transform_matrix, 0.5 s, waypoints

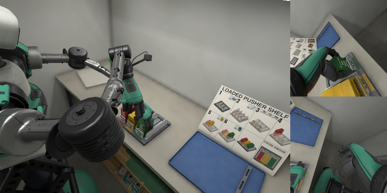R 403 -219 334, 5 16 -99, -5 -99 -16, 51, tips 15 14 124, 24 80 126, 6 80 125, -10 40 66, -22 39 60. L 522 -112 97, 13 8 -99, -24 97 5, 50, tips 16 -14 124, 22 -80 125, 6 -79 125, -10 -43 56, -22 -42 51. Base. Camera 167 -651 772, 44 67 -60, 86 -51 6
right matrix: 0.997 -0.053 0.050 0.403 -0.061 -0.986 0.158 -0.219 0.041 -0.161 -0.986 0.334; gripper: 0.051; thumb: 0.015 0.014 0.124; index: 0.024 0.080 0.126; middle: 0.006 0.080 0.125; ring: -0.010 0.040 0.066; little: -0.022 0.039 0.060
left matrix: -0.961 -0.244 0.131 0.522 -0.234 0.969 0.081 -0.112 -0.147 0.047 -0.988 0.097; gripper: 0.050; thumb: 0.016 -0.014 0.124; index: 0.022 -0.080 0.125; middle: 0.006 -0.079 0.125; ring: -0.010 -0.043 0.056; little: -0.022 -0.042 0.051
base: 0.000 0.000 0.000

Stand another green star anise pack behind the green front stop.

right matrix: 0.997 -0.054 0.049 0.404 -0.061 -0.985 0.158 -0.219 0.040 -0.161 -0.986 0.333; thumb: 0.015 0.013 0.124; little: -0.021 0.039 0.059
left matrix: -0.961 -0.244 0.128 0.521 -0.234 0.968 0.089 -0.112 -0.145 0.055 -0.988 0.097; gripper: 0.037; thumb: 0.016 -0.015 0.124; index: 0.022 -0.079 0.125; little: -0.021 -0.042 0.051
